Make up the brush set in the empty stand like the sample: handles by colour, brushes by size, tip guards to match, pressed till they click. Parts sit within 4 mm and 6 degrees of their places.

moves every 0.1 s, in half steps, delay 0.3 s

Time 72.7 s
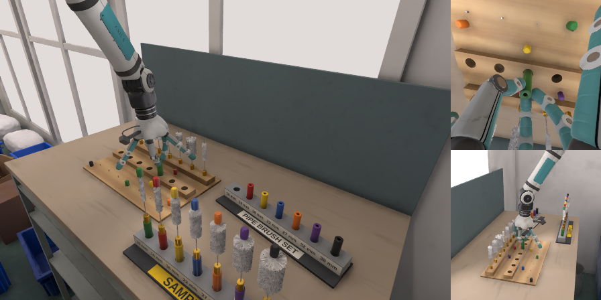C528 R451609435512599501491500600014t500486647i612464630m509512646r491513646l389464631e418467376

R578456468l506502504
R590466466i497501502l506502504
R591470464500502500500i498501501l506502504
R591474464l506502504
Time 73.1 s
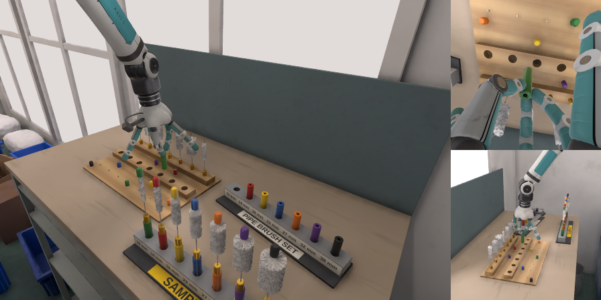C528 R457599432512599502491499600013t500487646i603466637m508512646r491513646l396466637e419460370

R593476463i497501502r504491495l505502503
R593480463i495501503
R593484463498502501500
R593492463l502500501
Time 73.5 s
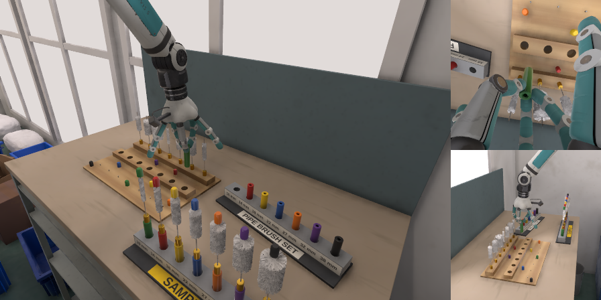C528 R477592425511599502492499600013t500487646i600468640m508512646r491513646l403469642e427459364

R591502464500502500500
R580518467i498501501
R564532472
R538534482t500510495r505491495
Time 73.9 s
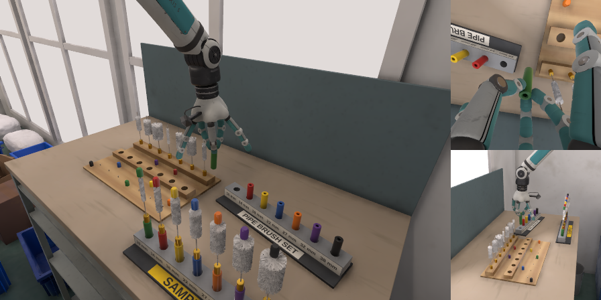C528 R498589417511599501493500600013t500486646i595469643m508512646r491513646l407470644e436462360

R514526493i498501501m496494497r504491495
R503512496
R498502496
Ri498501501
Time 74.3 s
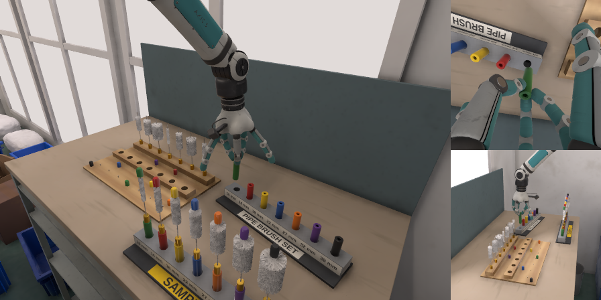C528 R512595412510599501493500600013t500486646i593470644m508512646r491513646l408470644e444470359

hold
R499500498
R499508498498500501500
R499518498496500502500
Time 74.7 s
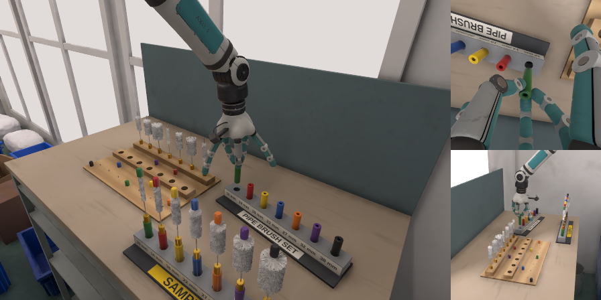C528 R512597412511599501494500600013t500486647i591470644m508512646r491512646l408470644e445471359

R501530497
R501534497
R498538496
R498534496500500500500
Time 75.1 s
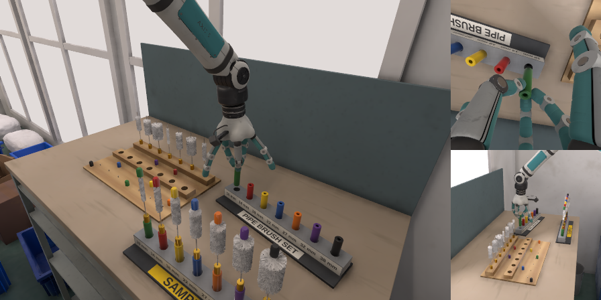C528 R512600412510599499494502600013t500486647i591471645m508512646r491512646l408470644e446473360

R498530496
R501522497
R501512497
hold
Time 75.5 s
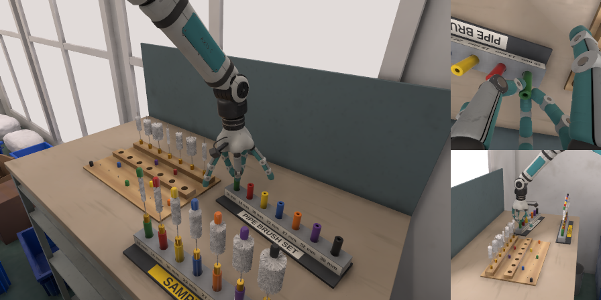C528 R512609412510600499494502600013t500486647i591471645m508512646r491512646l408470644e448478362

R498502496t500511494i499500500m495493496r505490495
Rt500513493m494492495r506489494
Rt500510494m496494496r505492495
R498500496t500503498i501500500m499498499r502497498
Rt500499500m501500500r500501500
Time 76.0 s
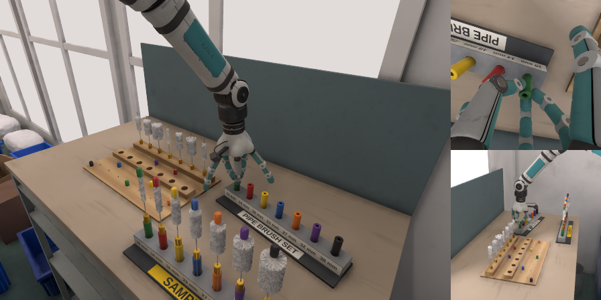C528 R513611412510599499494502600013t500486647i590471645m508511646r491512646l408470644e449480363

Rm501501500r499501500
Rr499501500
Rt500499500m501501500r499501500
Rt500497500m502503500r498502500
Rt500493499i507498496m504505500r496505500l493498496
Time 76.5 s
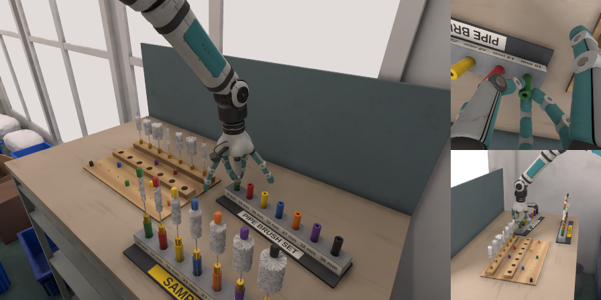C528 R513611412510599499494502600015t500484647i591471645m509512646r491513646l408470644e449480363

Ri512496492r497504500l488496492
R499496498t500497500i516494489l484495489
Ri512496491l487496490
Ri510497492l491497492
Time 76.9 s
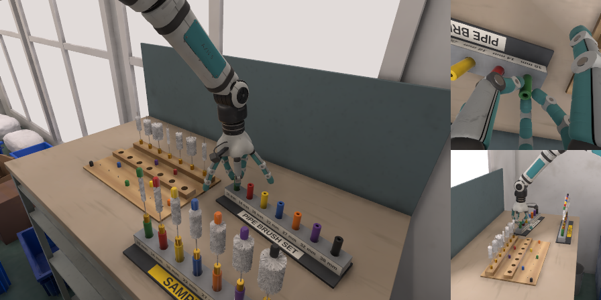C528 R512611412510600499494502600021t500481647i592471644m511515646r489516646l407470644e449480363

R501494497i507498494l495498495
R501482497l496499497
R497466499500502500500t500498500m501502500r499501500
R490442502499508498500t500494500m503505500r497504500
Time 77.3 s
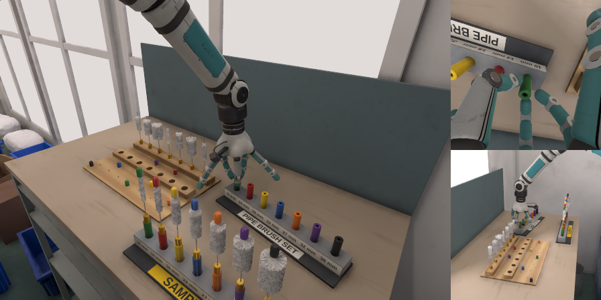C528 R512611412510600499494502600028t500478647i607465634m513517646r487518646l391464633e449480363

R483424510501512497500t500491500i501499499m505507500r495507500
R466416527501516497500t500491500m505507500r495507500
R448422540501518497500m504505501
R434434553501518497500t500498500
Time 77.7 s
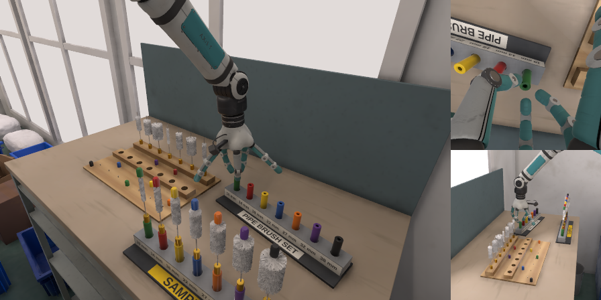C528 R512604412510599498496502600032t500476647i612464630m514519646r486519646l387463629e446476362

R428448558499520498500
R422460561499520498500
R421468563501518497500
R420474564501518497500
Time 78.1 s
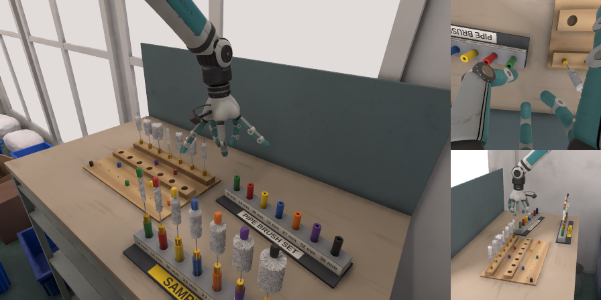C528 R502588421513599498509501600048t500467647i613463629m519526647r481526646l387463629e437465362

R419478567501518497500
R417484568501518497500
R418486565499520498500
R419488567499520498500
